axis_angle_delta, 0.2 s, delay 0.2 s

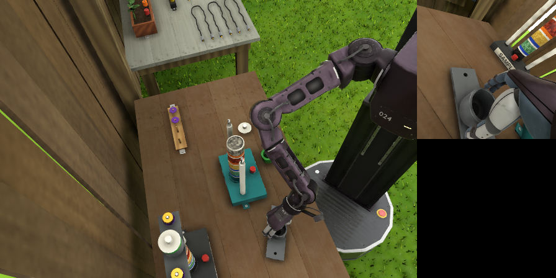R 490 -105 45, 0 1 -100, 96 -29 0, 72, tips 13 -3 104, 20 82 105, 5 82 105, -8 34 55, -18 32 50. Base. Camera 802 9 1099, -34 -43 -83, -67 73 -10

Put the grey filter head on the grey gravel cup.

position: 0.0 0.0 -0.2; rotation: 0.08 -0.95 -0.30 0.1; gripper: 6.5; thumb: 0.0 0.6 0.0; index: 0.0 -0.5 0.0; middle: 0.0 -0.5 0.0; ring: 0.0 0.0 0.0; little: 0.0 0.0 0.0
